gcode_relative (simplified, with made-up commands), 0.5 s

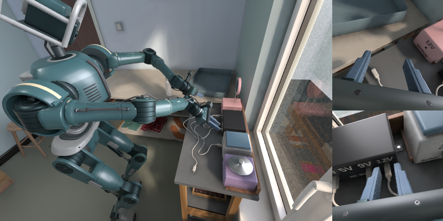R 660 32 56, 75 -18 -64, -23 -97 -1, 25. L 587 284 108, 61 43 -66, 58 -81 1, 60. Base. Camera 472 -572 620, -9 80 -59, 99 4 -10

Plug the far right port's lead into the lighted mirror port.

T1 G91 G1 X-42.5 Y-55.7 Z29.3 A0.2 B0.7 C-10.3 S59.5
T2 G91 G1 X-12.5 Y-0.9 Z-30.8 A0.7 B-0.5 C19.5 S59.5
